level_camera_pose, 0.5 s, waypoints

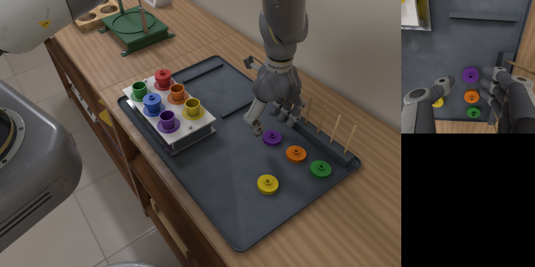R 144 619 614, -1 100 0, 82 1 57, 57, tips 0 -41 176, 30 39 178, 0 39 178, -30 39 178. Camera 690, -4 73 68, 100 6 0
R536655404499600500582501557057t500500500i500500500m500500500r500500500

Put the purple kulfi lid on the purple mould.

R538657403500600500582500557058
